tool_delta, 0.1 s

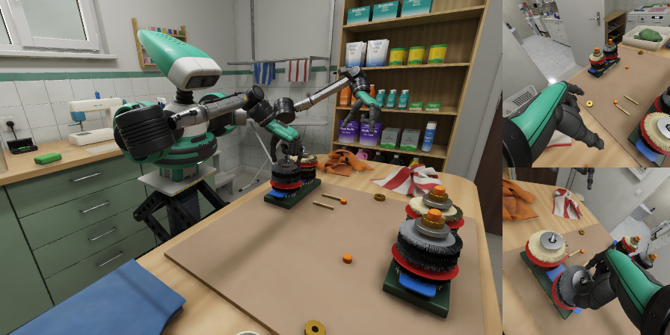R 106 255 753, 2 100 8, 97 0 -24, 41, tips 15 8 125, 15 85 126, 7 43 74, -10 41 66, -21 39 60. L 369 183 860, -37 91 -20, -46 1 89, 71, tips 15 12 123, 15 -106 124, 6 -43 74, -10 -40 66, -21 -39 60. Base. Camera 413, -1 35 94, 100 3 0

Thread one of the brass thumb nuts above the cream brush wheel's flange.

R501499493500500500499t500500500i500500500m500500500r500500500l500500500 L498496504500498499494t500496501i500511502m500500500r500500500l500500500 B500500500
